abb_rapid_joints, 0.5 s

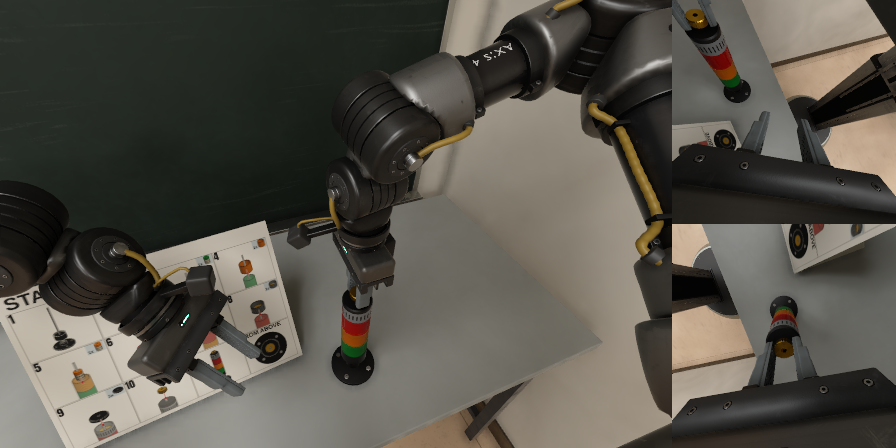R joints 119 22 -110 127 -67 16 101, 417 -149 245, 0 0 -100, 100 6 0, 24. L joints 86 32 -78 127 -62 18 72, 349 39 240, -32 -56 -77, -87 50 0, 40. Torso joints 755. Base. Head -17 41. Camera 131 -25 659, 72 -22 -66, -29 -96 0
T_ROB_R: MoveAbsJ [119.1,21.8,-110.1,127.0,-67.2,16.3,100.5], vmax, fine, tool0;
T_ROB_R: g_MoveTo 24.4;
T_ROB_L: MoveAbsJ [85.5,31.6,-78.0,127.3,-62.2,18.0,72.3], vmax, fine, tool0;
T_ROB_L: g_MoveTo 39.8;
Set_torso [754.5];
Set_base [0.0,0.0,0.0];
Set_head [-17.0,41.1];

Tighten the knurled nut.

T_ROB_R: MoveAbsJ [118.7,21.9,-109.7,126.8,-67.5,16.3,160.1], vmax, fine, tool0;
T_ROB_R: g_MoveTo 0.0;
T_ROB_L: MoveAbsJ [85.5,31.7,-78.0,127.3,-62.2,17.9,72.2], vmax, fine, tool0;
Set_head [-16.9,41.0];
